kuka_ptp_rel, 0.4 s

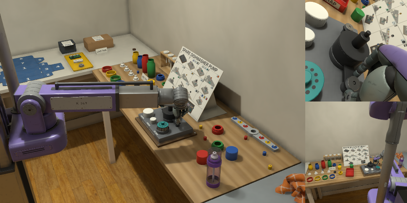R joints 11 86 149 37 -81 -86, 691 -16 915, 0 0 -100, 34 94 0, 10, tips 15 28 122, 15 70 123, 6 36 87, -9 32 79, -18 33 70. Torso joints 662. Base. Camera 207 -1366 1856, 22 84 -50, 96 -28 -5

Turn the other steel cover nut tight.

PTP_REL {A1 -0.09, A2 0.04, A3 10.6, A4 0.08, A5 -3.23, A6 -3.98}
GRIP(9.0)
SET_thumb({thumb_x 0.3, thumb_y -3.0, thumb_z 0.6})
SET_index({index_x 0.2, index_y -4.4, index_z 0.1})
